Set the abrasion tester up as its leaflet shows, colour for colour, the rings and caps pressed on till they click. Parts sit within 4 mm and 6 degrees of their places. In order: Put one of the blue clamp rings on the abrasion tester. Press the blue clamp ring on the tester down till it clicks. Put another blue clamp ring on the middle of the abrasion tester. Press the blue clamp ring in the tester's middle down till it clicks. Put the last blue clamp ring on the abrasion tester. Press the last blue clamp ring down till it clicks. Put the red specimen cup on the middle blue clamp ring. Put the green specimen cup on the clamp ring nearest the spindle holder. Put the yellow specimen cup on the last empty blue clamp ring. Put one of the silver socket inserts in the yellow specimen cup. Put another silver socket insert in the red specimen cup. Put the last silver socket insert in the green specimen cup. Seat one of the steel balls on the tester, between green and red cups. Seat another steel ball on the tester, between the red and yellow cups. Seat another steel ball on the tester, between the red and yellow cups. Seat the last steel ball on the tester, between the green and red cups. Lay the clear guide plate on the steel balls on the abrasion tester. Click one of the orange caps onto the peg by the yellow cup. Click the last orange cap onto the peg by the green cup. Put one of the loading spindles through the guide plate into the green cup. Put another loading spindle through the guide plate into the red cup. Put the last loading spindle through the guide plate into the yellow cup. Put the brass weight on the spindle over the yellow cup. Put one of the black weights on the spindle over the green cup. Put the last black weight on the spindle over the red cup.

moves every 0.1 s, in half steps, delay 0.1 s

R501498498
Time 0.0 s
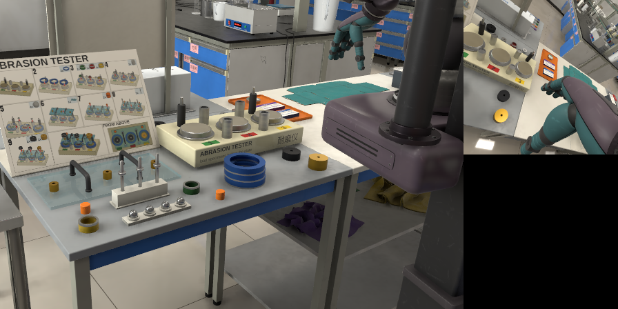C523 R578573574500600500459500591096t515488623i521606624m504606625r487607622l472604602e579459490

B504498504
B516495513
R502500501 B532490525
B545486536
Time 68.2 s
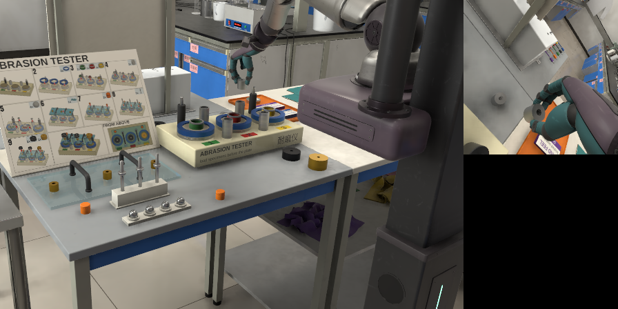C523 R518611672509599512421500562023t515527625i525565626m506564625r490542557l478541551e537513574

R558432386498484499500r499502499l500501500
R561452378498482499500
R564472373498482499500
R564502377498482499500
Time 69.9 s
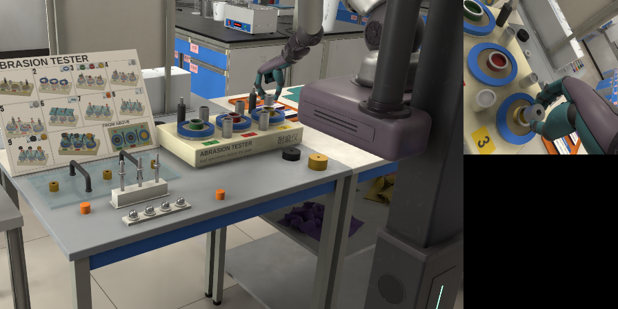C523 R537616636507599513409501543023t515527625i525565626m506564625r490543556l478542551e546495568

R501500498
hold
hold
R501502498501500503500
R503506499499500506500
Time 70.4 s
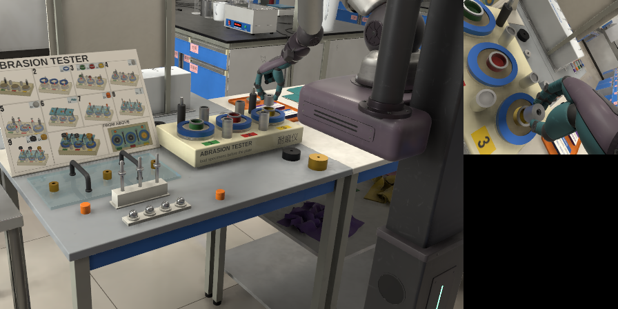C523 R537616636507599513410501543023t515527624i525565626m506564625r490543556l478542551e546495568

R504510500497500507500
R506512501496500509500
R504512500
R503514499
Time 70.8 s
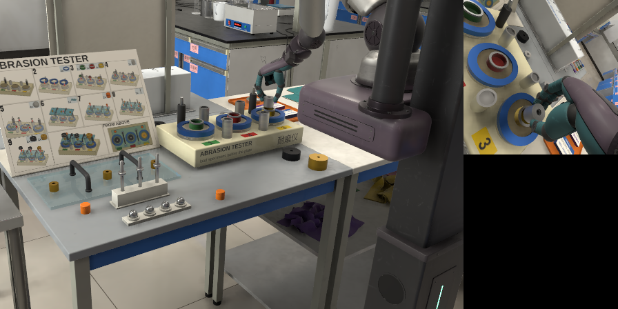C523 R537618636503599512410498543023t515527624i525565626m506564625r490543556l478542551e547497570

R503514499
R501516498
R501514498
R501514498
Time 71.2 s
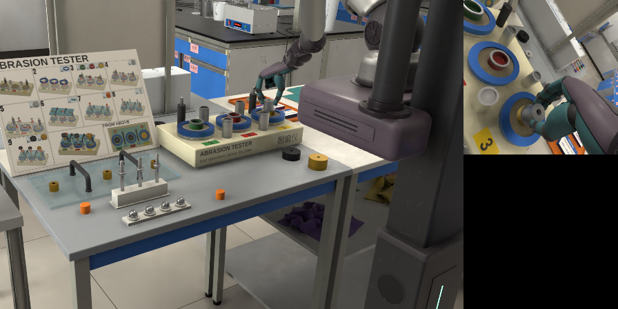C523 R537620636502599511410497543023t515527624i525565626m506564625r490543556l478542551e547498571

R500514500
R502514501
hold
hold
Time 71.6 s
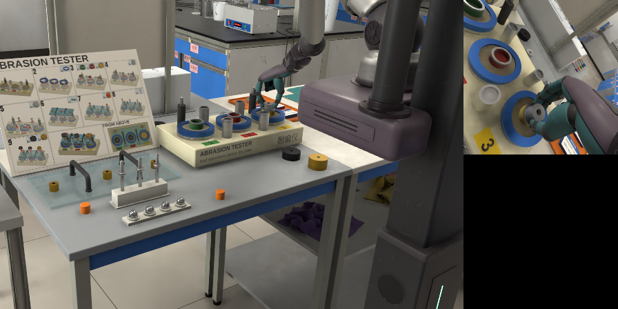C523 R537622636502599511410497543023t515527624i525565626m506564625r490543556l478542551e547500572

R501502498
hold
hold
Rt502512497i499493498m499495498
R503504497t501504499i500498499m500498499
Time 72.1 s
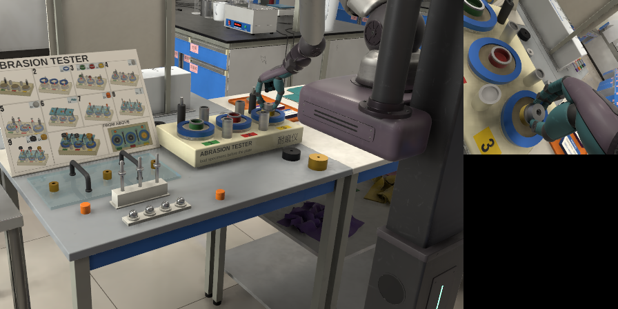C523 R537623636502599512410497543023t515527624i525565626m506564625r490543556l478542551e547501573

Rt500499500i500501500m500501500
R503500497t500497500i500503500m501504500
R503484499t500496500i500506500m500506500
R500462500498502499500t500486500i500518500m500516500r500498504l501498503
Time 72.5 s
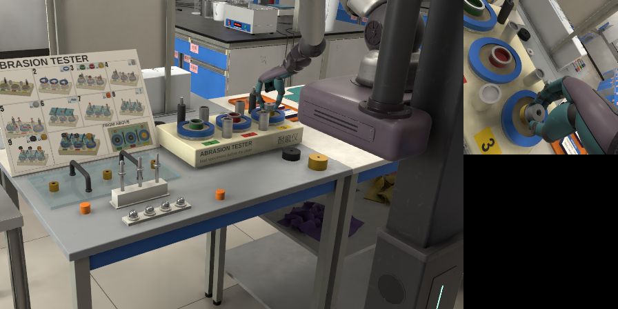C523 R537623636502599511410497543029t515523624i525568625m507567625r490543556l478542551e548501573

R493432506498510499500t500489500i499516500r500499503l500499503
R486410513497516501500t500493500i499508500m500509500r500498506l500499504
R465406535497524503500l500499502
R445414557495528502500i500498500r500500504l501498504
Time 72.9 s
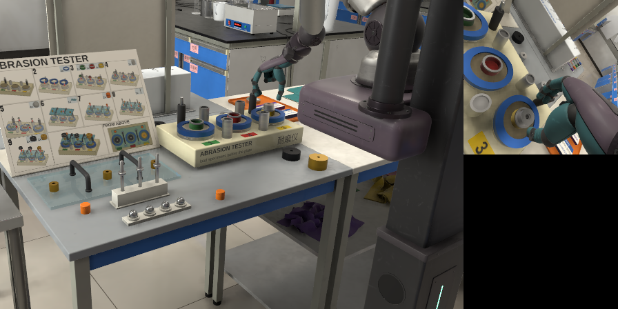C523 R535611638502599510413497549053t515513624i524582626m506581625r490541562l478540555e547493567

R424438576495530502500r500500502
R412464588495530502500r500500502l501499504
R405492594497530503500r500500502l501500502
R404514596497532503500r500500502
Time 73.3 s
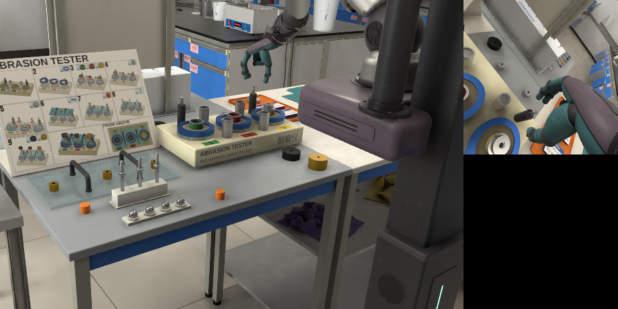C523 R525604649503600507420498560053t515513624i524580626m506581625r490541564l479539559e542494565

R408538593497532503500
R415560585496532505500r500499501
R428586571496530505500
R443602556496530505500
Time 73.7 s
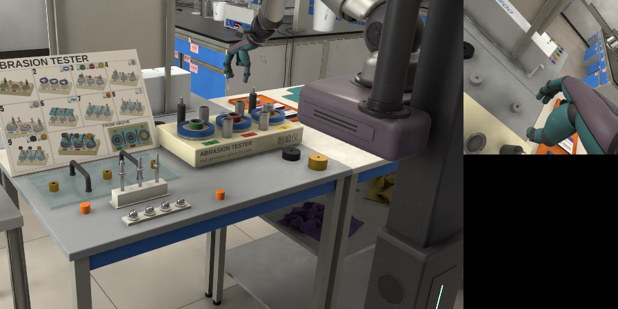C523 R511610663502600503431499573053t515513624i524580626m506581625r490541566l479539559e534508569

R459610539497528503500
R476606525497526503500
R487594514498522504500
R495576507498518504500
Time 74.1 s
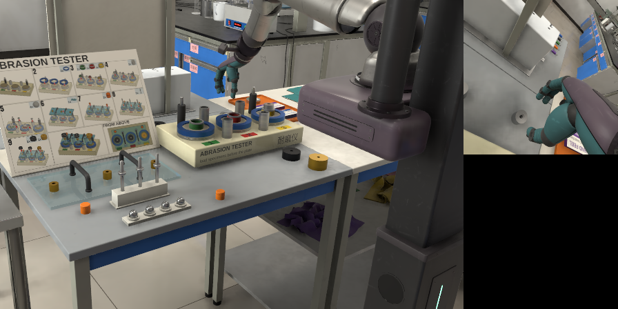C523 R504626670501600500443501582053t515513624i524580626m506581625r490540566l479539559e529528573

R499550502
hold
R503510499
hold
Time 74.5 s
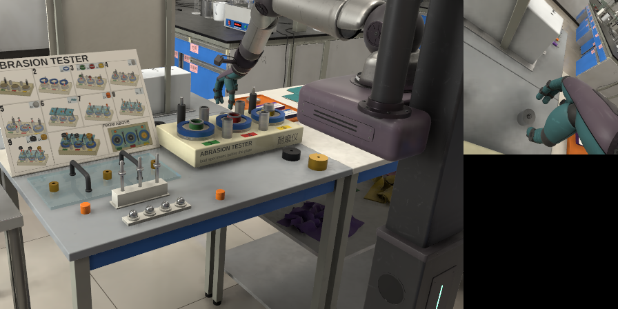C523 R503634670500600500448500585053t515513624i524580626m506581625r490540566l479539559e529536574

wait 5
R503498497
hold
hold
R503498499
hold
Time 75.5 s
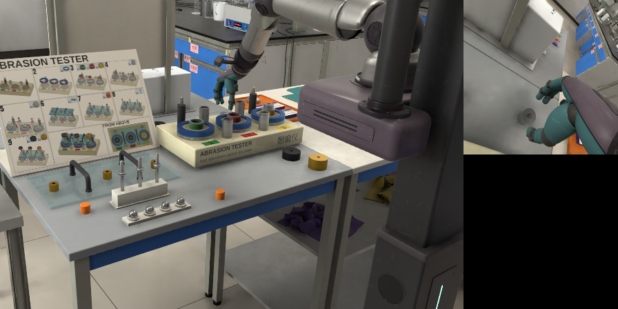C523 R503635670500600500448500585053t515513624i524580626m506581625r490540566l479539559e529536574

R503498499
hold
R503506499t500505500i500495500m500495500
R503522499
R502536496t500505500i500495500m500495500
R502544496t500504500i500494500m500495500
R501540498t500504500i500494500m500495500
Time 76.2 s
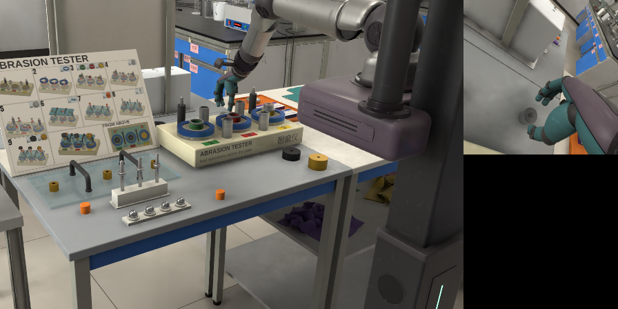C523 R504638670500600500448500585042t515518624i524575626m506575625r490540566l479539559e529540574

R503532499t500504500i500494500m500495500
R503520499t500504500i500494500m500495500
Rt500504500i500494500m500495500
R501504498t500505500i500494500m500495500
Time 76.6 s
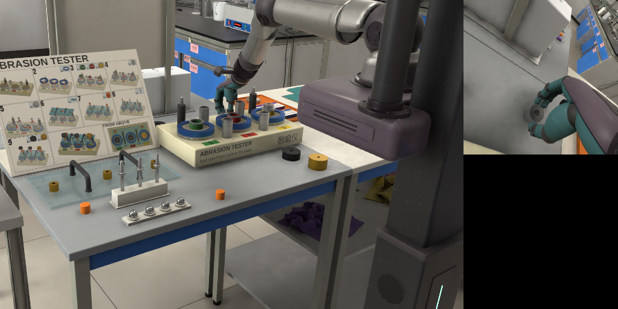C523 R504643670500600500448500585032t515522625i524568626m506570625r490540566l479539559e530543575

Rt500505500i500494500m500495500
Rt500500499i500499499m500495500
Rm500495500
Rt500505499i499496499m500499500
